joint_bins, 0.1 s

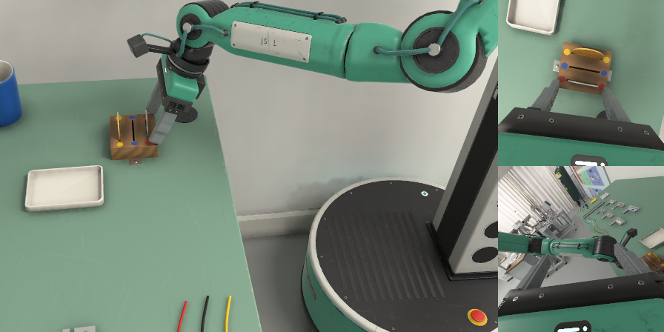R joints 18 2 -6 98 80 -89 142, 555 -15 367, 0 98 -21, 90 -9 -42, 110. L joints 31 14 -49 67 14 -63 47, 670 134 46, 41 4 -91, 8 -100 0, 72. Torso joints 885. Camera 645 1000 759, -12 -72 -69, -99 11 6

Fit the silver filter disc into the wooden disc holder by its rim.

128 128 128 128 128 128 128 255 126 131 129 138 128 121 129 177 128
